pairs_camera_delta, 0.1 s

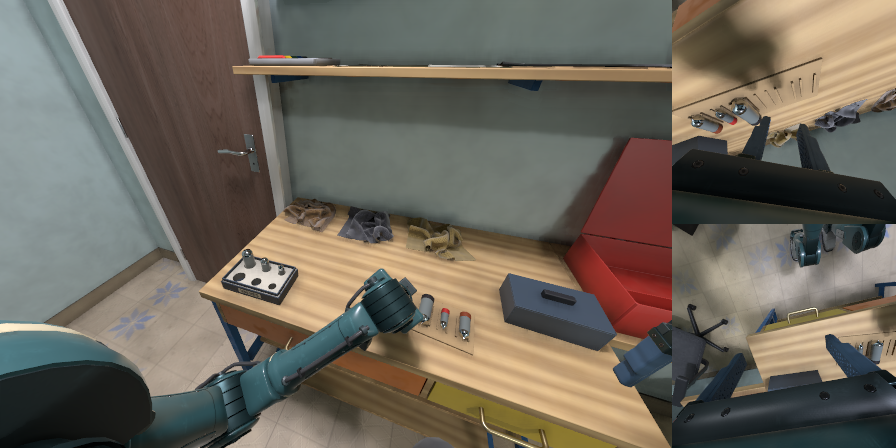R 411 193 272, 0 83 56, -94 -19 28, 110. L 134 162 536, 28 22 93, -60 -72 36, 38. Base. Head 20 34. Camera 1311, 0 -83 -57

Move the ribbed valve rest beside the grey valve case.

R: position x=+0 y=+0 z=+0 | L: position x=+21 y=+8 z=-2 rotation rx=-2.7 ry=-1.6 rz=-9.1 | base forward=+0 left=+0 turn_left=+0.0
